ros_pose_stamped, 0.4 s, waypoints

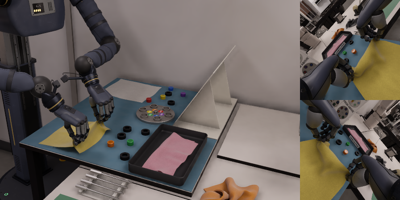R 505 -224 50, 1 -3 -100, 85 52 -1, 1, tips 17 40 123, 21 65 125, 4 47 126, -12 51 122, -28 53 109. L 469 -65 49, 1 0 -100, -98 20 -1, 0, tips 16 -41 122, 20 -56 124, 4 -55 124, -13 -53 122, -28 -54 109. Base. Camera 1283 -940 670, -50 76 -41, 83 56 2
right_pose: {position: {x: 0.5053, y: -0.2243, z: 0.0501}, orientation: {x: 0.488, y: 0.873, z: -0.011, w: 0.013}}
right_gripper: {position: 0.0011}
right_thumb: {thumb_x: 0.0169, thumb_y: 0.0403, thumb_z: 0.1227}
right_index: {index_x: 0.0209, index_y: 0.0654, index_z: 0.1245}
right_middle: {middle_x: 0.0040, middle_y: 0.0473, middle_z: 0.1258}
right_ring: {ring_x: -0.0125, ring_y: 0.0508, ring_z: 0.1218}
right_little: {little_x: -0.0276, little_y: 0.0526, little_z: 0.1088}
left_pose: {position: {x: 0.4690, y: -0.0651, z: 0.0486}, orientation: {x: -0.634, y: 0.774, z: -0.003, w: 0.005}}
left_gripper: {position: 0.0000}
left_thumb: {thumb_x: 0.0159, thumb_y: -0.0414, thumb_z: 0.1221}
left_index: {index_x: 0.0204, index_y: -0.0556, index_z: 0.1241}
left_middle: {middle_x: 0.0039, middle_y: -0.0550, middle_z: 0.1239}
left_ring: {ring_x: -0.0126, ring_y: -0.0528, ring_z: 0.1217}
left_little: {little_x: -0.0278, little_y: -0.0542, little_z: 0.1094}
base: {forward: 0.0000, left: 0.0000, turn_left: 0.000}

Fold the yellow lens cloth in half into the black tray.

right_pose: {position: {x: 0.5053, y: -0.2243, z: 0.0721}, orientation: {x: 0.490, y: 0.872, z: -0.015, w: 0.008}}
right_gripper: {position: 0.0000}
right_thumb: {thumb_x: 0.0157, thumb_y: 0.0446, thumb_z: 0.1211}
right_index: {index_x: 0.0210, index_y: 0.0658, index_z: 0.1238}
right_middle: {middle_x: 0.0044, middle_y: 0.0435, middle_z: 0.1238}
right_ring: {ring_x: -0.0125, ring_y: 0.0507, ring_z: 0.1218}
right_little: {little_x: -0.0275, little_y: 0.0526, little_z: 0.1088}
left_pose: {position: {x: 0.4690, y: -0.0651, z: 0.0706}, orientation: {x: -0.634, y: 0.774, z: 0.001, w: 0.002}}
left_gripper: {position: 0.0005}
left_thumb: {thumb_x: 0.0162, thumb_y: -0.0443, thumb_z: 0.1211}
left_index: {index_x: 0.0203, index_y: -0.0530, index_z: 0.1233}
left_middle: {middle_x: 0.0038, middle_y: -0.0548, middle_z: 0.1239}
left_ring: {ring_x: -0.0126, ring_y: -0.0527, ring_z: 0.1217}
left_little: {little_x: -0.0277, little_y: -0.0551, little_z: 0.1094}
base: {forward: -0.0001, left: 0.0000, turn_left: 0.000}
